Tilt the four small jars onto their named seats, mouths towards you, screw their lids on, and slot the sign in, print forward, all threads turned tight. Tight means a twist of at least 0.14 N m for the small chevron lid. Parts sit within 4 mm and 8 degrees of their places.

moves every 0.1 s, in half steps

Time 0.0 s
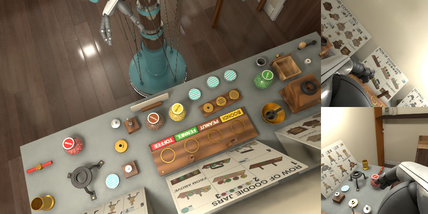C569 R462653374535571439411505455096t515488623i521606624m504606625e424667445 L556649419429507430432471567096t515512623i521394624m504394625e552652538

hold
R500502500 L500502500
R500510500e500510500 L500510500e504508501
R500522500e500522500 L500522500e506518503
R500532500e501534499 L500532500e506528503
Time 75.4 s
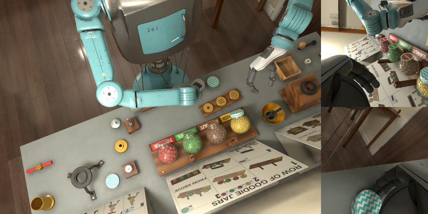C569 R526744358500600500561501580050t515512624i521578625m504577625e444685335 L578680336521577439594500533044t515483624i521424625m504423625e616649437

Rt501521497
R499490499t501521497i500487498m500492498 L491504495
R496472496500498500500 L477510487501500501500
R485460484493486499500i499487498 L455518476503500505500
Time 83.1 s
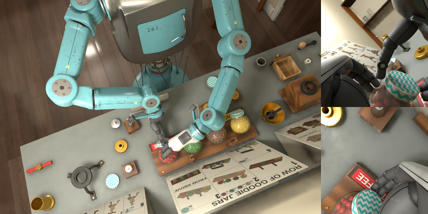C569 R488728300533547418479588542062t515508624i521586625m504585625e413658326 L497725290468592479577538552046t515483624i521423625m504421625e556676375

R501498499464448594500 Lt500496500i499504500m500503500
R500498500467450591500e617474492 Lm500504500
R500498500472458577500 Lt500495500
R501500499478470558500
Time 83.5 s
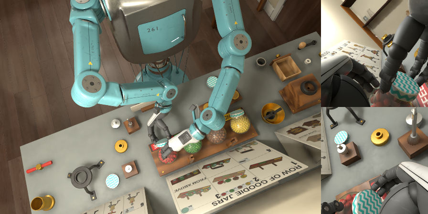C569 R489727300533547418423564506062t515508624i521586625m504585625e436653324 L497725290468592479577538552046t515482624i521423626m504421626e557676375

R501500499488484532500 Lt501496500
Lt500497500i500503500m501503500
R499502499 Lt500498500
R499502499500500500500
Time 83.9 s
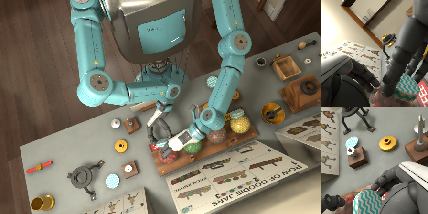C569 R489727300532547418418557500062t515508624i521586625m504585625e441653325 L497725290468592479577538552046t515483624i521423626m504421626e557676375

Lt500499500i500502500
Rt500506500i500494500m500495500
hold
Rt500505500i500495500m500495500
Rt500504500i500495500m500495500 Li500502499
Rt500501500i500499500m500500501
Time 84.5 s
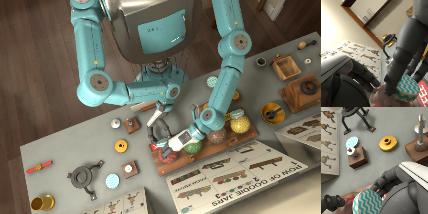C569 R488727299532547418418557500052t515513625i521580625m504580625e441653325 L497725290468592479577538552046t515483624i521423625m504421626e557676375

Rt500508500i500495500m500498500
Rt501516498i499491499m500496499 Lt501497500i500503500m500503499
Rt501520496i499487498m500494498 Lt500495499i500504500
R500500500504506490500m500494498 Lm500504499
R501500499511518470500t501520496i500486498m500492498
R501502499521530446500t501520497
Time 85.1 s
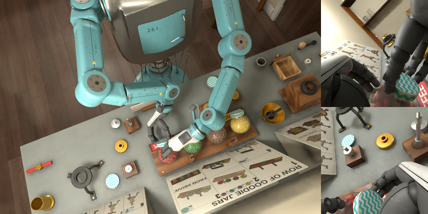C569 R489727299532547417424564507049t515515624i521579625m504580625e438653325 L497725290468592479577538552046t515483624i522423625m504421625e557676375

R501502499530542425500
R500502497534548412500
R500502497535550407500
R500502497535550407500
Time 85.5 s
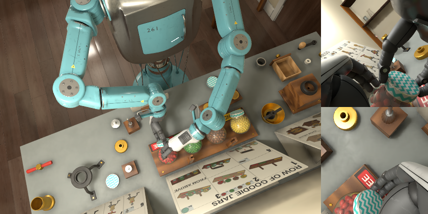C569 R489728299532547418479588543049t515515624i522579625m504579625e416658325 L497725290469592479577538552046t514483624i522423625m504421625e557676375

R500502497535550407500e393534535
R500500497531546418500
R500500497525538434500
R501500499516524455500
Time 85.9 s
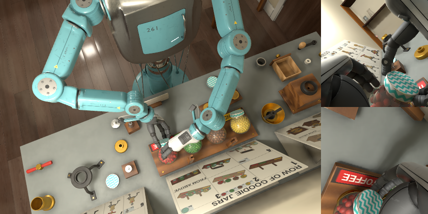C569 R488728299531547418545569557049t515515624i522579625m504580625e398665332 L497725290469592479577538552046t514482624i521423625m504421625e556676375

hold
R500500497503502494500
Lt502496500
hold
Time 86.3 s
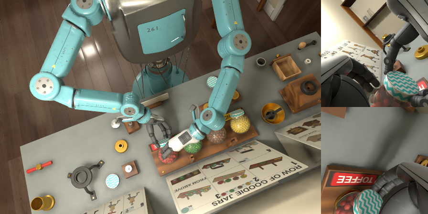C569 R488728299532548418554562557049t515515624i522579625m504580625e395667334 L497725289468592479577538552046t515482624i521423625m504421625e556676375

R500500500499498501500t501515498i499489499m500494499
Rt500505500i500496500m500498500
R501500499497498503500t500499500i500501500m500501500
R501500499497496506500t500499500i500501500m500501500
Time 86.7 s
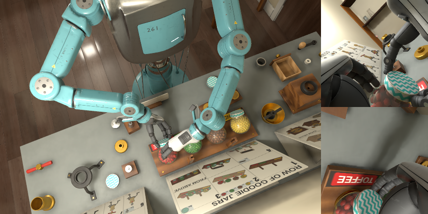C569 R488728299532547418553563557052t516514624i522580626m504581625e396666334 L497725290469592479577538552046t515483624i521423625m504421625e556676375

R501500499497496506500t500498500i500501500m500502500
R501500499499496504500t499498500i500501500m500502500
R500502500499496507500t499494500i500504500m500505500 Lt501497500i499504500
R499502501494492519500t499495500i499505500m500503500
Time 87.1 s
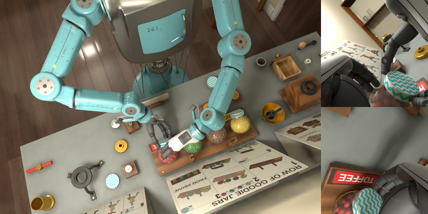C569 R489728299533547418548566557058t515511624i522583626m504584625e397666333 L497725290469592479577538552046t515483624i521423625m504421625e556676375

R500502503488486532500t500497500i499503500 Lm500503500
R503502503479470556500i499500500
R500502500472456579500i500499500
R501500499467450591500 Lt500497500m501503500
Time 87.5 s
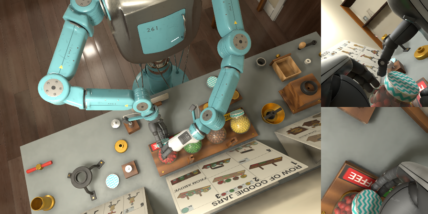C569 R489728300532547418507585551063t515508624i521586626m504585625e408661328 L497725290468592479577538552046t515483624i521423626m504421625e556676375

R500498500465450593500e616460473 Li500503500
R500498500467448594500
R500498497467450591500 Lt500498500
R501500499472458577500 Lm500502500
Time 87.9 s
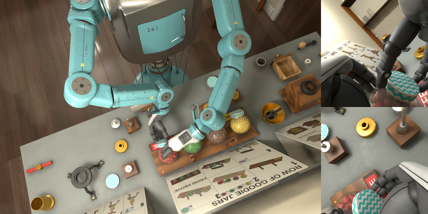C569 R489727299532547418437576519063t515508624i521585626m504585625e431654324 L497725290468592479577538552046t515483624i521423626m504421626e556676375

R500500500478470558500 Lt500499500i500502500
R500500500488484535500
hold
hold
